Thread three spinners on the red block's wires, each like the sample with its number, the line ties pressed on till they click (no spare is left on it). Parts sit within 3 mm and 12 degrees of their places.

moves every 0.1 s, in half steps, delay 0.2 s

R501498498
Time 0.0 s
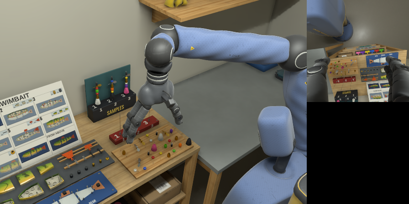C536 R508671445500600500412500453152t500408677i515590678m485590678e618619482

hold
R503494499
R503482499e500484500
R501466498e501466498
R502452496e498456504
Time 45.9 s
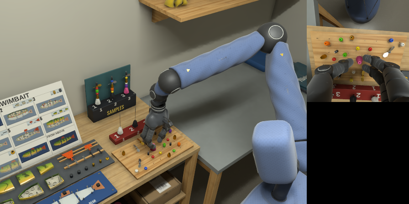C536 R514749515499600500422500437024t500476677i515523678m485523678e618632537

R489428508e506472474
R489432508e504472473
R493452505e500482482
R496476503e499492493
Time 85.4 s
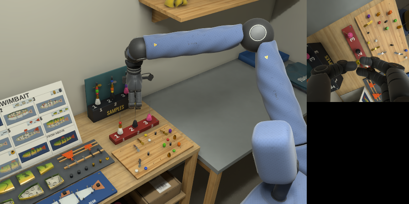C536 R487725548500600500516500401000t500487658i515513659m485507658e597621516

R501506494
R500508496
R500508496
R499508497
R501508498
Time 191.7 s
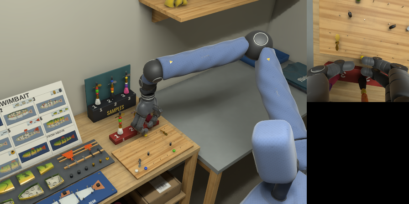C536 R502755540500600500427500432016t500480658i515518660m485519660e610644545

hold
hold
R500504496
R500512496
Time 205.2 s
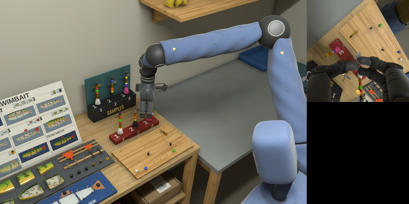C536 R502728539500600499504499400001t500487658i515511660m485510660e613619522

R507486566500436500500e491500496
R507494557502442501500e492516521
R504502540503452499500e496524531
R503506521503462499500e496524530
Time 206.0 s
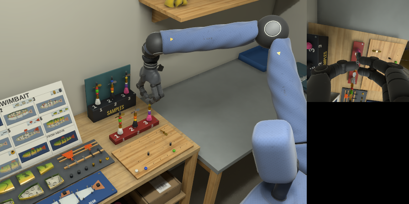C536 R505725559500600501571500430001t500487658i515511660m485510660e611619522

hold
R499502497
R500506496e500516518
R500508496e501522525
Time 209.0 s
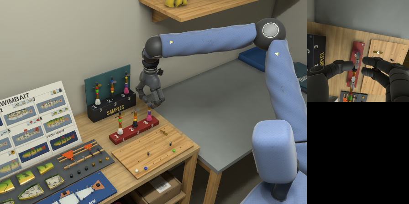C536 R505730559500600501571500429019t500479658i515520660m485520660e612624527

R497514429t500501500
R496530413i500499500
R496536404m500499500e502510510
R496538400497500501500e497510510
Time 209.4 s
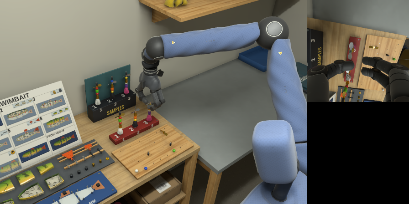C536 R504729549500600501571501429017t500480658i515519660m485520660e613622526

R496536400
R497536403
R495538402
R495538402
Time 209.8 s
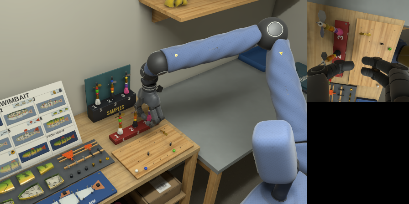C536 R504737529500600501571501429016t500480658i515519660m485519660e613623527

R497538403e470512501
R498538401
R498536401
R497538407
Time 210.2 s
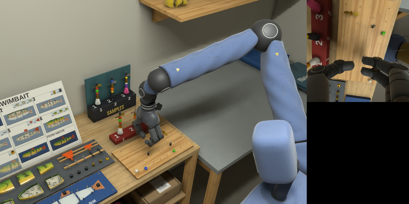C536 R503746509500600501571501429016t500480658i515519660m485519660e608626528

R496534413e458514495
R496524431
R498516454
R500506478
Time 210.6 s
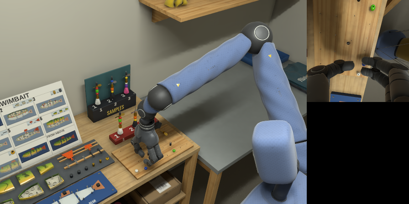C536 R502754489500600501571501429016t500480658i515519660m485519660e600628526

hold
hold
hold
R498506499
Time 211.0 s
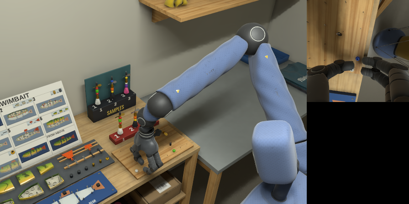C536 R502756483500600500571500429016t500480658i515519660m485519660e597629526

R498514499
R498522499
R499524497
R502520496
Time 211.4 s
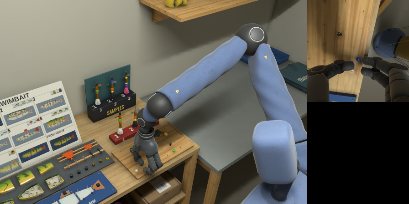C536 R502757483500600500571500429016t500480658i515519660m485519660e596630527

R501512498
hold
R499500497
Rt500504500i500496500m500496500
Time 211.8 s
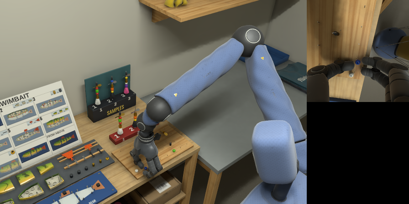C536 R502762483500600500571500429016t500480658i515519660m485519660e594632528

hold
Ri500496500m500496500
Rt500503501i500496501m500496501
Rt500503501i500496501m500496501
Rt500503501i500496501m500496501
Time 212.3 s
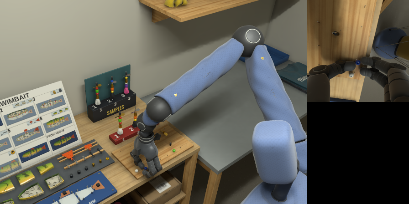C536 R502762483500600500571500429009t500484658i515515659m485515659e594632528

Rt500498500i500501500m500495500
Rm500495500
Rt500502499i500498499m500500499
R499500497t500505498i500496499m500501499
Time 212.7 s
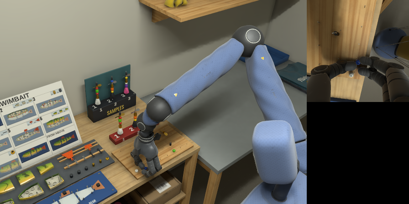C536 R502762483500600500571500429004t500485659i515513660m485511660e594632528

Rt500506497i500495498m500501499
Rt500504498m500498499
hold
hold
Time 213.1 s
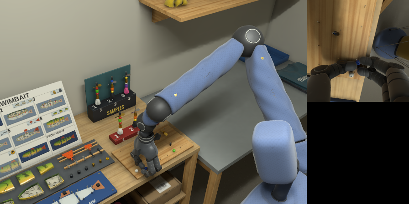C536 R502762483500600500571500429002t500487658i515513660m485509659e594632528

R499494497i500495499
R499490497
R499486497
R500480500
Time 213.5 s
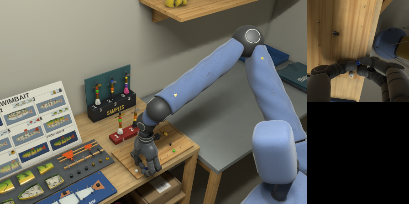C536 R502762483500600500571500429001t500487658i515513660m485507658e594632528

R496464512e516482490
R493448528
R488440550
R482442572
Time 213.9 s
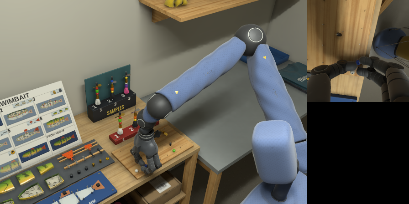C536 R502758485500600500571500429001t500487658i515512660m485507658e596630527

R480444584e521484493
R479446586e517482488
R479446583e511484487
R481446582
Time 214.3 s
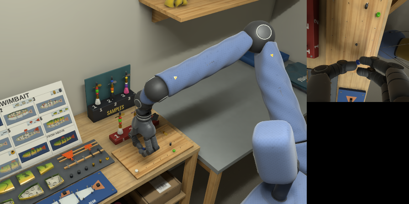C536 R499746499500600500571500429001t500487658i515512660m485507658e603626526

R481446582
R480446584t500504499i500494498m500499500
R478450585
R479456586e479492479
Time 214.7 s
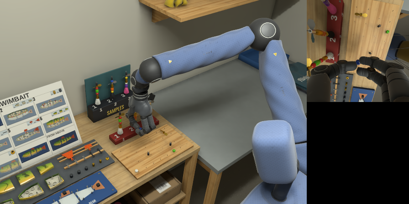C536 R495734518500600499571500429001t500487658i515512660m485507658e605623523

R479468586
R481482582
R485498562
R491504536
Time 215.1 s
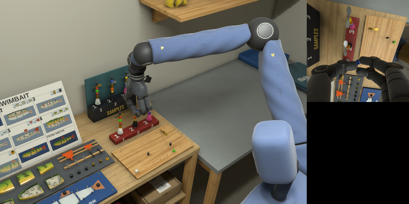C536 R490725537500600499571500429000t500487659i515512661m485507658e602621519

R496502513
hold
hold
hold
